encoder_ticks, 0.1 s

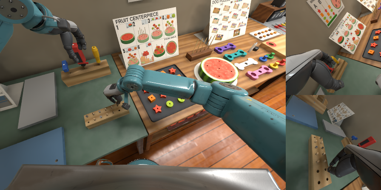R joints 65 5 -80 89 51 -59 12, 416 135 884, 0 0 -100, 34 94 0, 0, tips 15 38 124, 16 56 125, 7 45 63. L joints 71 49 -42 120 55 -102 51, 496 240 1102, 0 0 -100, -100 1 0, 58, tips 15 -10 125, 21 -84 125, 4 -83 125. Torso joints 323. Base. Camera 134 1 1367, 56 1 -83, 2 -100 0
2789,2104,1133,3064,2630,1378,2183,0,15,38,124,16,56,125,7,45,63,2854,2604,1569,3417,2676,893,2625,58,15,-10,125,21,-84,125,4,-83,125,323,0,0,2048

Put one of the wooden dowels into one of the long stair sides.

2833,2104,1168,3103,2671,1323,2197,0,17,49,120,18,44,121,7,45,63,2853,2604,1568,3417,2675,893,2625,58,15,-10,125,21,-84,125,4,-83,125,324,0,0,2048
